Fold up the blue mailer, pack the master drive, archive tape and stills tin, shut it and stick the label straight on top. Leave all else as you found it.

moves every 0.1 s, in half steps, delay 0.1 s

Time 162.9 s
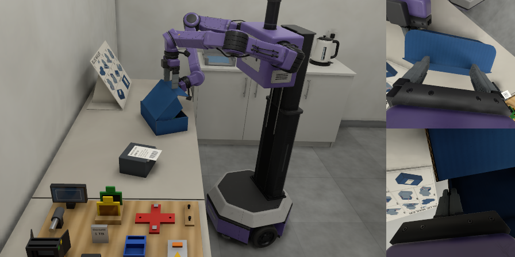C529 R466676659413529460541500409006e504600738 L480655634500600499541499409094e544587583

L496506498
hold
hold
hold
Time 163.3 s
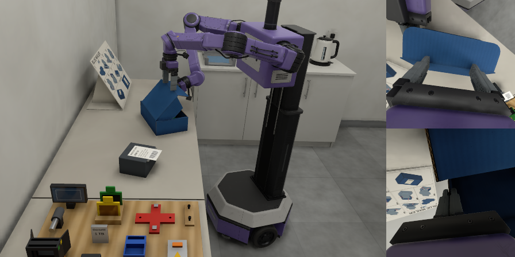C529 R466676659413529460541500409006e504600738 L479656634500600499541499409094e544588583

hold
R498500501500500500512
hold
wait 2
R513496505499500496500 L500502500
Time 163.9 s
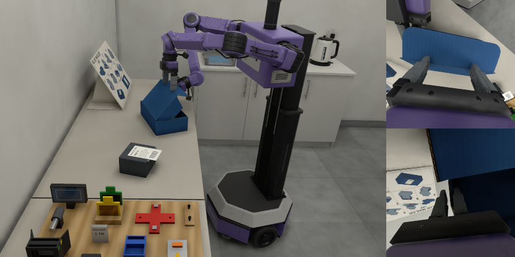C529 R466676659413529460541500409018e504600738 L479656634500600499541500409094e544588583

R538488517499500488500 L497506499
R550482527498498479500
R548482530497498475500 L497506499500500500500
R533484533499496470500 L500508500
